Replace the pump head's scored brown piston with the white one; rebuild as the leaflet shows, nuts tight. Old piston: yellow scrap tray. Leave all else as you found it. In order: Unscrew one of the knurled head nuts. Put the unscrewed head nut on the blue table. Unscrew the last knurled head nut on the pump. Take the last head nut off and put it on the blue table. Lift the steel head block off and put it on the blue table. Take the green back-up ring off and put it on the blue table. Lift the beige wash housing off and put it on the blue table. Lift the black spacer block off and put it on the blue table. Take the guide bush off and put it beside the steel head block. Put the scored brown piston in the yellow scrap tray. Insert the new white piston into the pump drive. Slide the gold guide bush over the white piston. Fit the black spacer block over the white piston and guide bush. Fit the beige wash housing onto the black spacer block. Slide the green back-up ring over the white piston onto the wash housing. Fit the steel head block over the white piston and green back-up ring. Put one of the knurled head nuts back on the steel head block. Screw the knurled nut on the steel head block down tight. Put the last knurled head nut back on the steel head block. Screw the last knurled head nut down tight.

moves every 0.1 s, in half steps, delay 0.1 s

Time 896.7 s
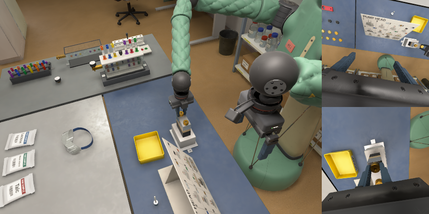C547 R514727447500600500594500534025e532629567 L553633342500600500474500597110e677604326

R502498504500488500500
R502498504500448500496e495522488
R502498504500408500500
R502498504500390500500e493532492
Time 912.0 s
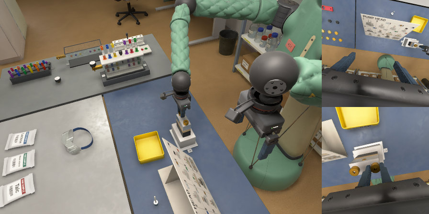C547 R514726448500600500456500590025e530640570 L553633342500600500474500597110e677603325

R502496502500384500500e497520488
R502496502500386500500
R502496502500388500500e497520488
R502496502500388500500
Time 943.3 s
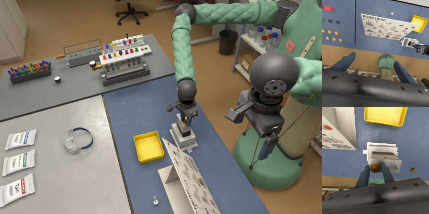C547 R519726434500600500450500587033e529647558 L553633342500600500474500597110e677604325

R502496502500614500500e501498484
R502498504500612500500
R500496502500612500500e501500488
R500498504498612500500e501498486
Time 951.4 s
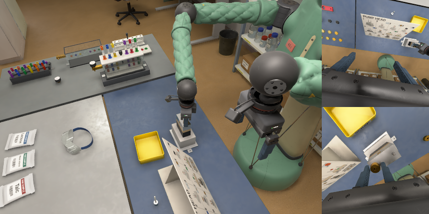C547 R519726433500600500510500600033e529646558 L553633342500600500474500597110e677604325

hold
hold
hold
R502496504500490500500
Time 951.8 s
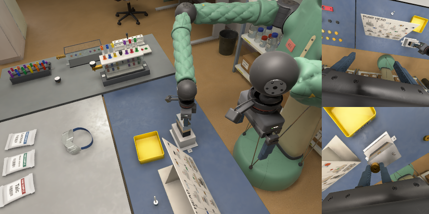C547 R519726433500600500510500600025e529646558 L553633342500600500474500597110e677604325

R502496504500450500496e499514488
R502496504500408500500
R502496504500386500500e499520488
R502496502500384500500
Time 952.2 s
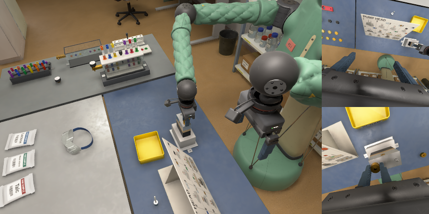C547 R519726433500600500468500595025e529647558 L553633342500600500474500597110e677603325

R502496502500382500500e501514484
R502496502500382500500
R502496502500384500500e499518488
R502496504500382500500
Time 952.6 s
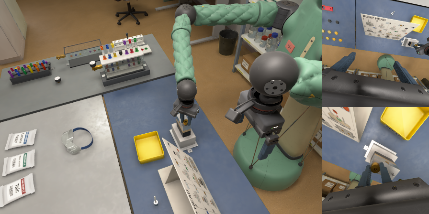C547 R519726433500600500409500541025e529648559 L553633342500600500474500597110e677605325

R502496504500382500500e499516488
R502496504500384500500
R502496504500384500500e501510486
R502496504500384500500
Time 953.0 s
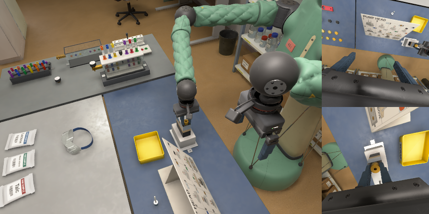C547 R519726433500600500412500452025e529650559 L553633342500600500474500597110e677604325

R502496504500382500500e499514486
R502496504500384500500
R502496504500384500500e501512486
R502496504500384500500
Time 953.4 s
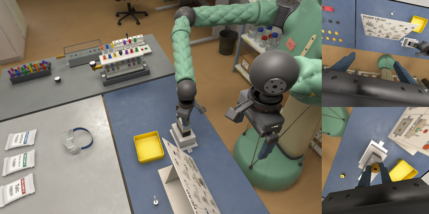C547 R519726433500600500467500406025e529651559 L553633342500600500474500597110e677603325

R502494504500386500500e499512488
R502494504500384500500
R502494504500384500500e501508488
R502492504500384500500
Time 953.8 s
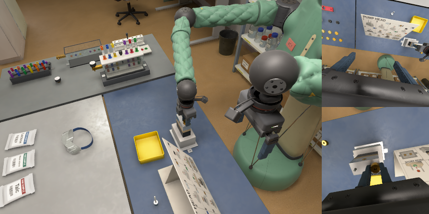C547 R519726433500600500546500411025e529652559 L553633342500600500474500597110e677603325

R502492504500382500500e499510488
R500490504500394500500e501506488
R502494504500432500500
R502500504500474500500
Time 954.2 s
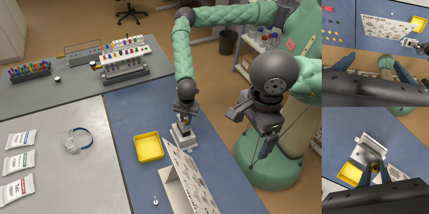C547 R519725433500600500595500469025e529652559 L553633342500600500474500597110e677603325

hold
hold
R500474504500510500500 L500514520498500506500
R495450508500518500500 L495532539497500510500
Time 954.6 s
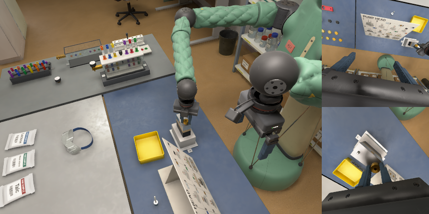C547 R519725434500600500596500472025e529653559 L553633342500600500474500597110e677605325

R474440528500528500500 L492554557495498516500
R450448550500534500500e500482530 L488568573494498523500e499524490
R429466570500538500500e501490542 L484580581494498527500e499524490
R421484574500540500500e501500542 L484578583494500527500e493522492
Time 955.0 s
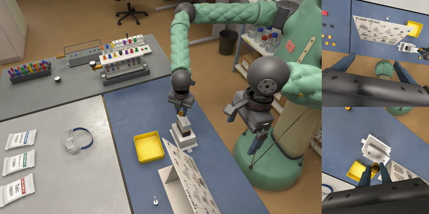C547 R512715440500600500588500453025e529648565 L550646354487599496473500596110e679609323

R420496576500540500500e501508542 L486580581494500525500e483540487
R418496577500540500500e501508540 L486580579492498525500e475548486
R420498576500540502500e503508536 L486580577494498527500e471536492
R418498577500542502500e503512534 L486580579494498527500
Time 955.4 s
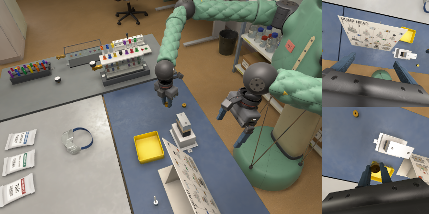C547 R495714455501600500572500430025e530647576 L547663370470595490472501596110e678615321

R418498579500542502500e502510528 L488578583494500527500
R418498581500540500500e502514524 L487578585492500527500
R418510579500540500500e501518518 L486580583492498525500
R421524574500540500500e501526514 L484580583492498525500
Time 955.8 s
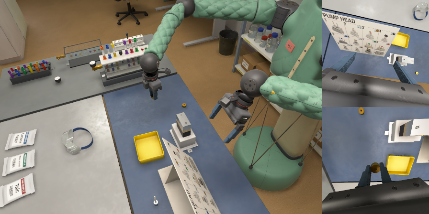C547 R476715473500600500545500411025e531649587 L543682389451586484471501596110e670618321

R429544568500540502500e498532506 L486576579494500527500
R437560561500542502500e498540502 L488578579494500527500
R450578550500542502500e495546490 L488576579492498525500
R461590539500540500500e495554484 L486574581492498525500
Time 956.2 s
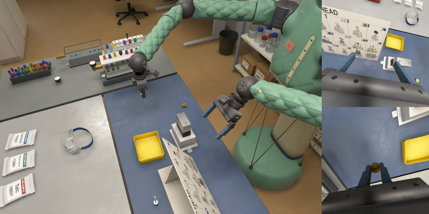C547 R463725484500600500521500402025e531653590 L541697403439576480470500595110e659620323

R474600526500538500500 L486576581492500525500
R483604517500540502500 L488576581492500527500
R495612510500542502500e496564470 L488580583492498527500e373562546
R498606506498540502500e498558468 L488574581492498527500e374564556
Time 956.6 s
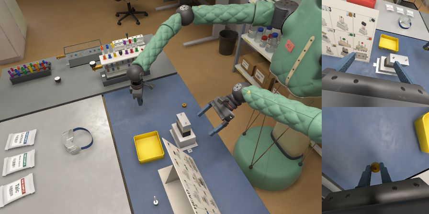C547 R458747489500600501492501400025e531663590 L537713419426563476469500595110e637627330

R502588502498532500500 L488574581492500525500e375572568
R504572502500526500500 L490576583490500525500e377580572
R502548502500514500500 L490572579492498525500e384582581
R502532502500506502500 L492570575492498525500e396586580
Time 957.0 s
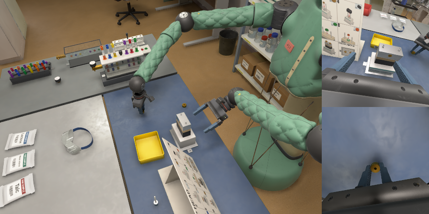C547 R457765489500600500471500404025e531672587 L535729435417548472468500595110e613640342

R502514502 L493556561493500519500e423570566
L495538542495500512500e450554548
L498516520499500508500e476528524
L500506506
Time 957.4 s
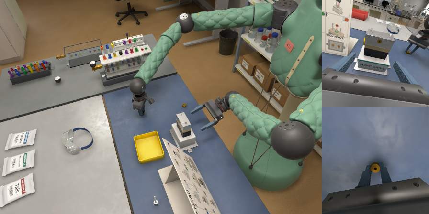C547 R457767489500600500469500405025e531674586 L533740447412536469467500594110e595655357

hold
hold
L502496500
hold
L502494500
